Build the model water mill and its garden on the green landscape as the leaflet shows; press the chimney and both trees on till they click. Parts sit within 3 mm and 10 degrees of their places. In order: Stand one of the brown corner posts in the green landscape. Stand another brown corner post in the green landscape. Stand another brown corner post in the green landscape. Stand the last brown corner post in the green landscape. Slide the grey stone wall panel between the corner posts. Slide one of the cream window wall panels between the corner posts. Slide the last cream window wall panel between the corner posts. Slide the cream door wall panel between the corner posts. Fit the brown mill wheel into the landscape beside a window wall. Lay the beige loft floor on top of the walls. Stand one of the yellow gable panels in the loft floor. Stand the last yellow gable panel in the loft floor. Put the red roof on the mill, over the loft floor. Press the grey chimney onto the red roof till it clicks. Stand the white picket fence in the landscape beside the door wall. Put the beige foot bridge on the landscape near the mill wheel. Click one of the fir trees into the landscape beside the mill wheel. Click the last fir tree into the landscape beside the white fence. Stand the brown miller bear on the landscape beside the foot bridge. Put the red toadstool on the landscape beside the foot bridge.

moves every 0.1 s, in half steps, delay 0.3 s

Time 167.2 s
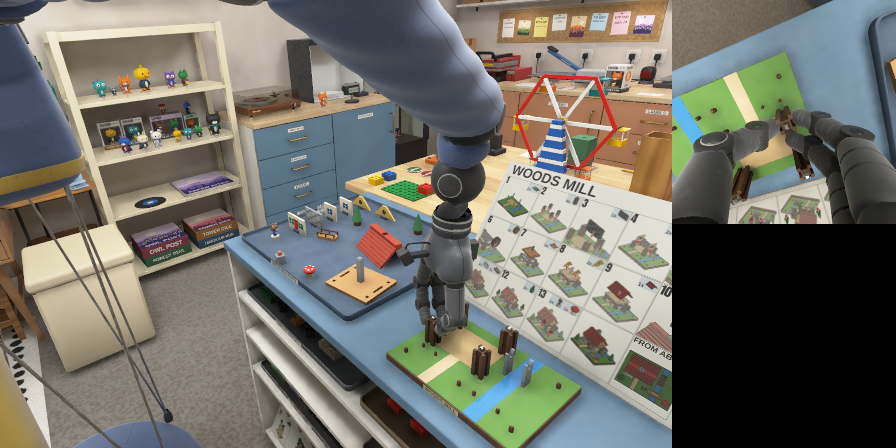C525 R538618399494600504481495598009t500484676i515518678m485513676e484478320

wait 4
Rt500503499i500495498
Rt500501500i500499500
Rt500498500i500501500m500502500
Rt500497500i500503500m500503500
Rt500496500i500504500m500505500
Rt500492500i500506500m500507501
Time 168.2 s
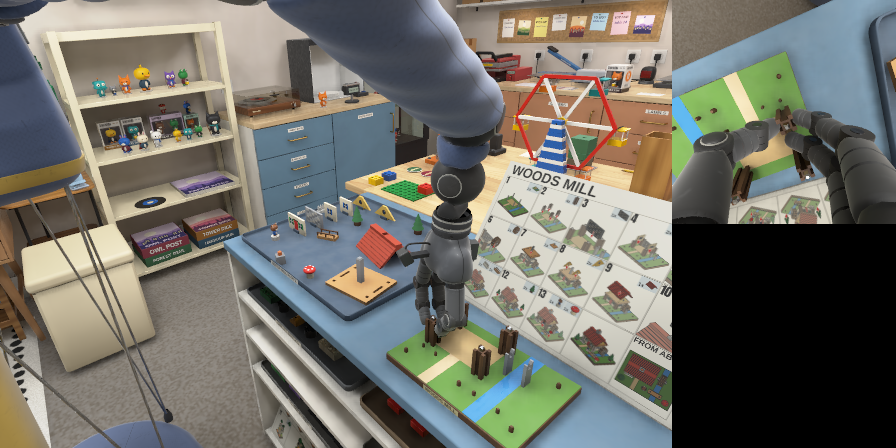C525 R538618399494600504481495598009t500484677i515518678m485512676e483478320

Rt500494500i500504500m500508502
Ri500502500
Rm500504501
Rm500503501
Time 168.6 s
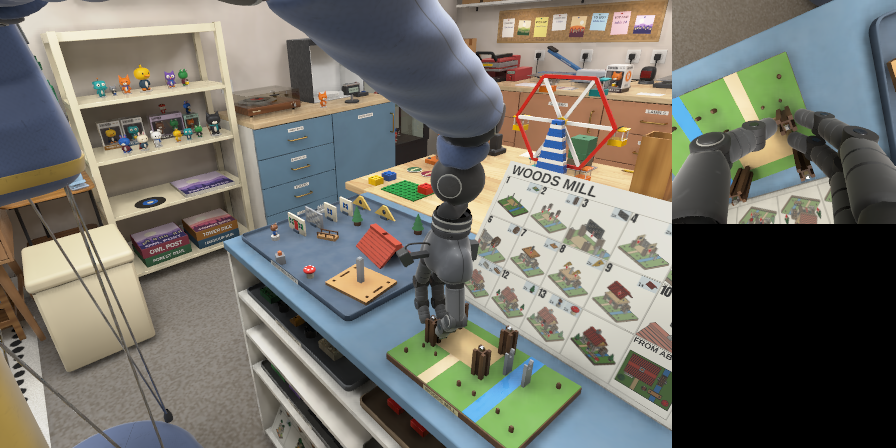C525 R538618399494600504481495598018t500479677i515523679m485517676e483478320

R496486502
R496462500
R489446515500494500500
R477442545500484500500
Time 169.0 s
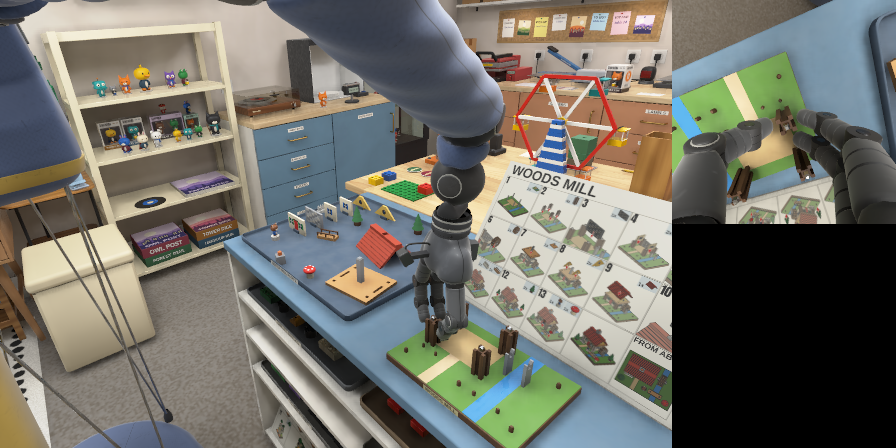C525 R538618399494600504481495598026t500475677i515525679m485523678e483478320

R463454574498476498500
R456472593498470498500
R451490601498464498500
R451496603500460498500
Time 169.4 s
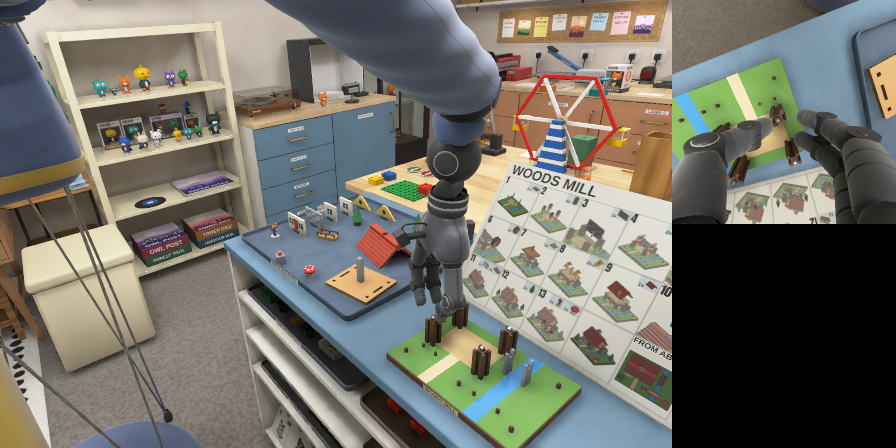C525 R536609403495600504476495597027t500475677i515525679m485524678e482477318

R449498601500458498500
R449498601502458498500e551508578
R449498603502456498500e549512581
R451496603502454496500e547512583
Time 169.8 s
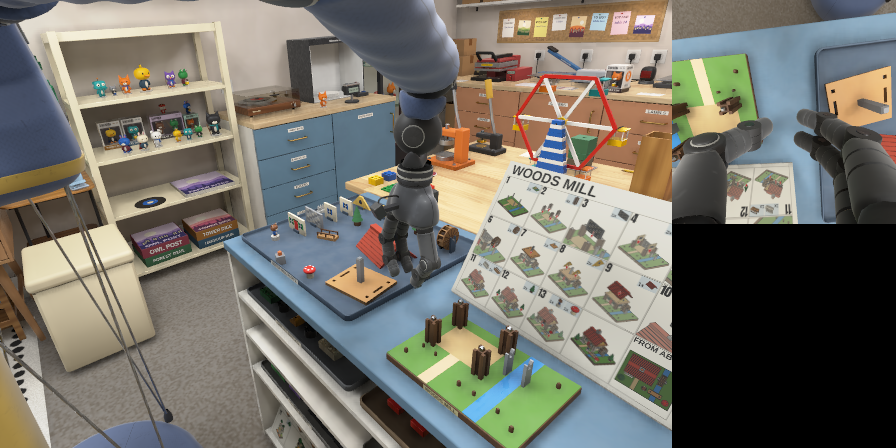C525 R527606423496600502453497588027t500475677i515525679m485524678e490478329

R447500601502452498500
R451498601502450498500
R449498601504450498500
R449498603504450496500
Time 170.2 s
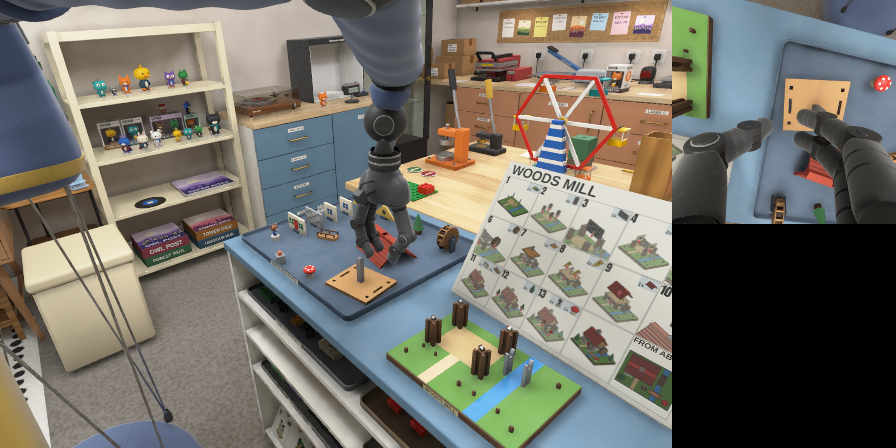C525 R517606444498600502427497569027t500475677i515525679m485524678e500480344

R449500601504450496500e532510594
R449498603504450498500
R449498601504452498500
R449498601504452498500
